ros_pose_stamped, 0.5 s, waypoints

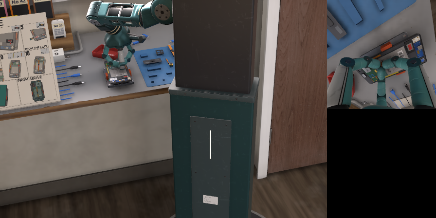R 214 405 29, 0 0 -100, -86 52 0, 7, tips 0 -12 137, 10 6 136, -10 6 136. Base. Camera -1395 -237 979, 80 24 -55, 26 -96 -5
pose: {position: {x: 0.2137, y: 0.4050, z: 0.0292}, orientation: {x: 0.491, y: -0.871, z: 0.000, w: 0.001}}
gripper: {position: 0.0065}
thumb: {thumb_x: 0.0000, thumb_y: -0.0122, thumb_z: 0.1365}
index: {index_x: 0.0097, index_y: 0.0056, index_z: 0.1364}
middle: {middle_x: -0.0098, middle_y: 0.0057, middle_z: 0.1363}
base: {forward: 0.0000, left: 0.0000, turn_left: 0.000}

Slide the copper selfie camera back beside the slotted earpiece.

pose: {position: {x: 0.2149, y: 0.4059, z: 0.0302}, orientation: {x: 0.491, y: -0.871, z: 0.000, w: 0.001}}
gripper: {position: 0.0135}
thumb: {thumb_x: 0.0000, thumb_y: -0.0152, thumb_z: 0.1366}
index: {index_x: 0.0129, index_y: 0.0082, index_z: 0.1364}
middle: {middle_x: -0.0130, middle_y: 0.0072, middle_z: 0.1364}
base: {forward: 0.0003, left: 0.0000, turn_left: 0.000}
